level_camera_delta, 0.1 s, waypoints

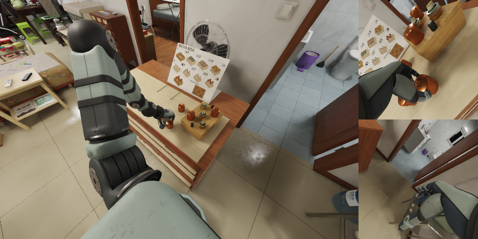R 536 329 -174, 1 100 0, 71 -1 70, 81, tips 13 -10 103, 18 89 104, 3 90 105, -11 90 102. L -59 567 423, 0 100 0, -71 0 -70, 26, tips 12 -12 104, 12 -65 105, 6 -37 62, -8 -34 55. Base. Head 43 52. Camera 617, 0 79 62, 100 0 0

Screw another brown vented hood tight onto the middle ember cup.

R500500500 L504473501500500500485t501493499i501507499m500500497r500500497 B500500500 E498501
